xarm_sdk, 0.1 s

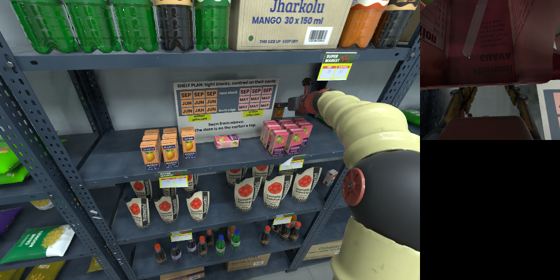R 766 -303 104, 92 -8 -39, 9 100 0, 68. Base. Head -10 32. Camera 65 173 397, 83 -15 -53, -17 -98 0
arm.set_servo_cartesian([765.8, -302.6, 104.4, 179.3, 67.2, 174.3])
arm.set_gripper_position(439)
base.move(0.0, 0.0, 0.0)
head.move(-10.0, 32.0)

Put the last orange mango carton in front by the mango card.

arm.set_servo_cartesian([774.5, -304.2, 96.1, 179.4, 64.8, 173.1])
base.move(-0.1, 0.2, 0.0)
head.move(-10.1, 32.2)
